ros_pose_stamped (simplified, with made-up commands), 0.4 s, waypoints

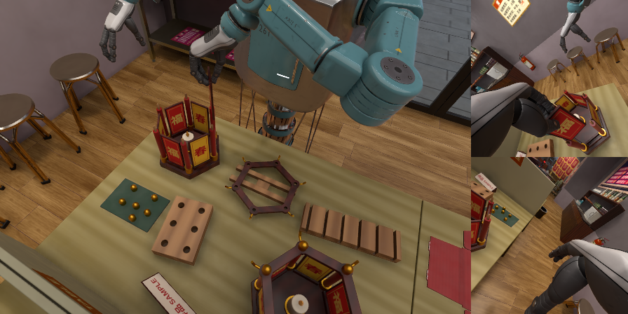R 400 -380 1035, 0 0 -100, 100 0 0, 96, tips 15 -12 123, 24 105 124, 6 106 125. L 386 -23 1097, -1 0 -100, -71 71 0, 2, tips 15 -37 125, 24 -55 125, 7 -53 126. Base. Camera 762 377 1500, -47 -38 -80, -66 75 3
right_pose: {position: {x: 0.4001, y: -0.3800, z: 1.0351}, orientation: {x: -0.707, y: -0.707, z: 0.000, w: 0.000}}
right_gripper: {position: 0.0960}
right_thumb: {thumb_x: 0.0151, thumb_y: -0.0120, thumb_z: 0.1231}
right_index: {index_x: 0.0240, index_y: 0.1054, index_z: 0.1243}
right_middle: {middle_x: 0.0062, middle_y: 0.1063, middle_z: 0.1253}
left_pose: {position: {x: 0.3858, y: -0.0235, z: 1.0972}, orientation: {x: 0.382, y: -0.924, z: -0.001, w: 0.003}}
left_gripper: {position: 0.0024}
left_thumb: {thumb_x: 0.0152, thumb_y: -0.0369, thumb_z: 0.1245}
left_index: {index_x: 0.0239, index_y: -0.0553, index_z: 0.1251}
left_middle: {middle_x: 0.0066, middle_y: -0.0532, middle_z: 0.1257}
base: {forward: 0.0000, left: 0.0000, turn_left: 0.000}

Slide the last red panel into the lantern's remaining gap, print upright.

right_index: {index_x: 0.0241, index_y: 0.1055, index_z: 0.1243}
right_middle: {middle_x: 0.0061, middle_y: 0.1063, middle_z: 0.1253}
left_pose: {position: {x: 0.3842, y: -0.0255, z: 1.0013}, orientation: {x: 0.335, y: -0.942, z: -0.006, w: -0.017}}
left_gripper: {position: 0.0000}
left_thumb: {thumb_x: 0.0152, thumb_y: -0.0405, thumb_z: 0.1229}
left_index: {index_x: 0.0237, index_y: -0.0544, index_z: 0.1248}
left_middle: {middle_x: 0.0064, middle_y: -0.0515, middle_z: 0.1248}
